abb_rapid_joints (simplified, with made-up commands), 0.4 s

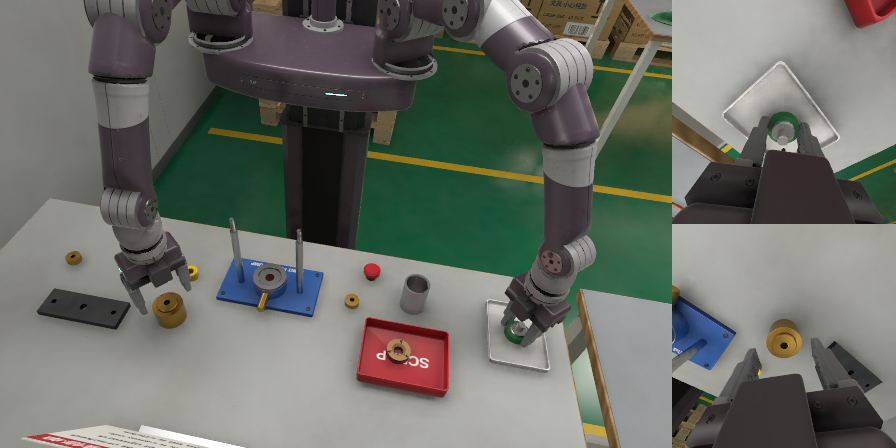R joints -2 62 21 75 0 23 -48, 500 -175 895, -1 0 -100, 76 -65 0, 74. L joints 41 70 23 61 0 26 -91, 402 490 847, 0 0 -100, -77 -64 0, 42. Torso joints 868. Base. Camera 935 196 1596, -69 -10 -71, -18 98 5
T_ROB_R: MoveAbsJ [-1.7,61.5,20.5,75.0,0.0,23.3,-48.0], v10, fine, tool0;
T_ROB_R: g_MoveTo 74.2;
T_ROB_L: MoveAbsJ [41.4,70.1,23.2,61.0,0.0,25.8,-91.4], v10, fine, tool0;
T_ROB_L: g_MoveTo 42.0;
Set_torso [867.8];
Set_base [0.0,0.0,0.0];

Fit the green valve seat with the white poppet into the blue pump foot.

T_ROB_R: MoveAbsJ [-1.7,61.5,20.5,75.0,0.0,23.3,-48.2], v10, fine, tool0;
T_ROB_L: MoveAbsJ [37.1,56.8,28.2,73.2,0.0,21.9,-87.0], v200, fine, tool0;
T_ROB_L: g_MoveTo 32.0;
